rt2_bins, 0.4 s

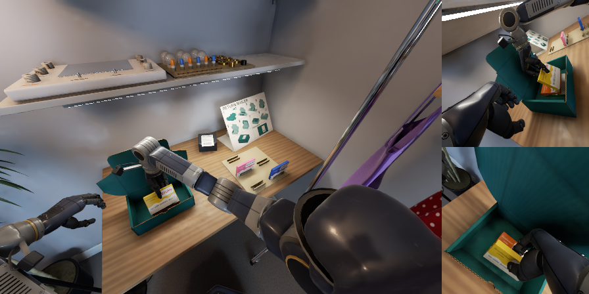R 545 -1 95, -51 -1 -86, 86 11 -50, 9, tips 16 32 124, 21 56 126, 5 56 125, -13 55 121, -28 55 109. L 538 198 149, 24 -28 -93, -60 71 -37, 33, tips 14 -23 124, 21 -70 125, 4 -70 125, -13 -72 122, -28 -73 110. Base. Camera 108 -43 652, 66 -40 -64, -52 -86 0

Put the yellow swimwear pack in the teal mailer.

0 128 128 124 128 128 128 255 128 128 128 128 128 128 128 128 128 128 128 128 128 128 128 128 128 128 128 128 128 170 128 128 128 128 128 128 128 128 128 128 128 128 128 128 128 128 128 128
